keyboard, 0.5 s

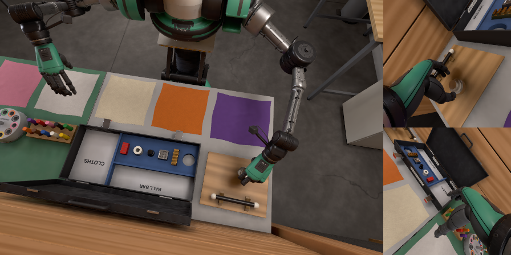R -443 627 425, 0 100 0, 27 0 -96, 96, tips 15 -12 123, 21 106 124, 4 106 125, -13 107 122, -28 104 102. L 237 800 106, 0 100 0, 62 0 78, 52, tips 15 -13 124, 24 -80 125, 6 -80 125, -10 -40 66, -21 -39 60. Base. Camera 1687, 1 94 35, 100 -1 0

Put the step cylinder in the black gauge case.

L> d1 f12
